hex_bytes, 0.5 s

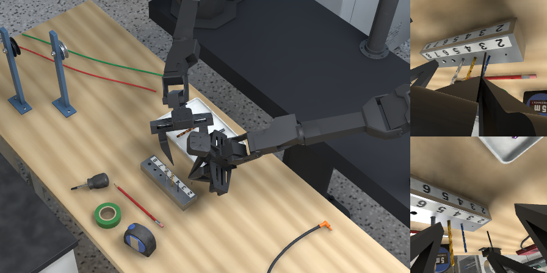R -2 1314 1019, 15 80 -58, 98 -7 16, 66. L 11 1296 952, -66 75 11, 0 14 -99, 1. Camera 1383, 3 77 64, 100 -3 0

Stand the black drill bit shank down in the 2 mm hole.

80080080080080080001A8159128BE6247BE877FFF
